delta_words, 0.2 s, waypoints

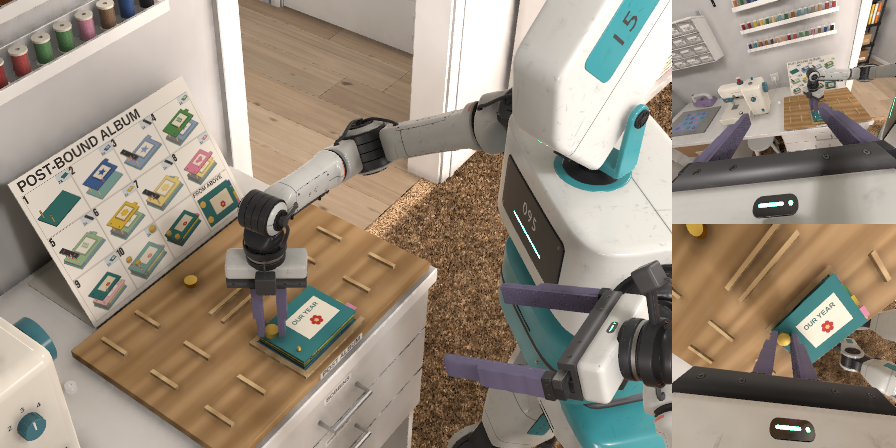R -120 1211 1098, 0 100 0, 100 0 0, 24. L 162 798 720, -78 37 50, 56 6 83, 128. Base. Camera 1279, -1 66 75, 100 1 0

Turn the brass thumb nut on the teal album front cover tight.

R cw 13 open 15 B500500500
